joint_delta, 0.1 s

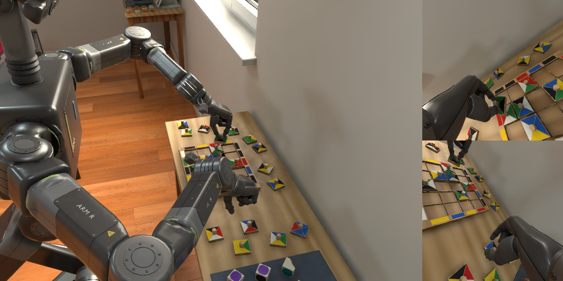R joints 79 54 -87 113 58 -53 35, 487 -166 70, 0 0 -100, 85 52 -1, 12, tips 15 28 125, 15 66 126, 7 44 74, -10 40 66, -22 39 59. L joints 93 44 -103 109 47 -67 80, 529 172 80, 0 0 -100, -100 -7 0, 1, tips 15 -35 124, 16 -58 126, 6 -44 64, -10 -42 58, -22 -41 53. Torso joints 255. Base. Camera 275 -806 781, 17 79 -58, 97 -22 -1

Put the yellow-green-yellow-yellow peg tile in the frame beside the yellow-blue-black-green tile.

R510575490468671573232501t500500500i500499500m500500500r500500500l500500500 L489380515477502338697499t500491497i501509497m500500500r500500500l501500500 B500500500
